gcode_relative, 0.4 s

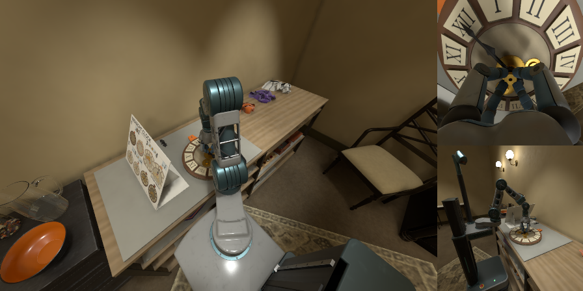R 469 -218 897, 0 0 -100, -100 -8 0, 20, tips 0 -19 157, 20 0 157, 0 20 157, -19 0 156. Base. Head -41 48. Camera 0 112 1565, 51 -44 -74, -65 -76 0

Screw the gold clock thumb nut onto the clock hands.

G91 G1 X0.0 Y0.4 Z-1.1 A0.1 B0.0 C-9.1 S22.1
M100 (thumb) 0.0 -11.9 5.3
M100 (index) 17.8 0.0 8.0
M100 (middle) 2.0 19.9 9.2
M100 (ring) -17.7 0.0 8.4
